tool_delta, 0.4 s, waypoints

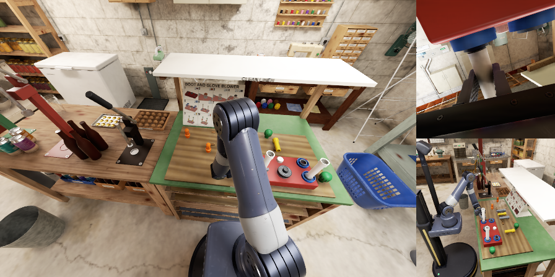R 268 580 356, 99 9 14, -15 0 99, 25. Base. Camera 703, 0 73 68, 100 0 0

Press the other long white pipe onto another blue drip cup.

R510500501501500500475 B500500500
